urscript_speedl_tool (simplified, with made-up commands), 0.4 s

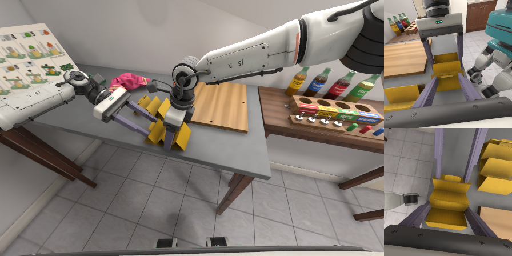R -75 384 315, -26 96 7, 24 0 97, 99. L -161 354 335, 79 58 -19, -24 0 -97, 61. Base. Head -1 47. Camera 398, 0 74 68, 100 0 0

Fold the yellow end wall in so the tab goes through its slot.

right: speedl(in_tool([0.000, 0.000, -0.001, 0.02, 0.01, -0.01]), a=5)
right: rq_move(71)
left: speedl(in_tool([0.000, 0.000, -0.006, 0.00, 0.00, 0.00]), a=5)
left: rq_move(132)
set_base([0.000, 0.000, 0.000])
set_head([0.00, 0.00])
